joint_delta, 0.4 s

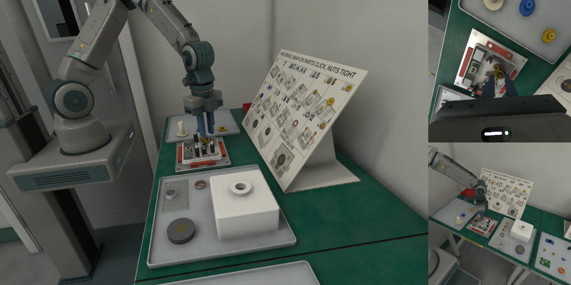R joints -40 39 -67 121 46 52 3, 470 -89 69, 0 -1 -100, 83 55 0, 22. Torso joints 448. Base. Camera 447 -750 376, 6 88 -47, 99 -11 -9

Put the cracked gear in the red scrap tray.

R516511525510522476484500 B500500500
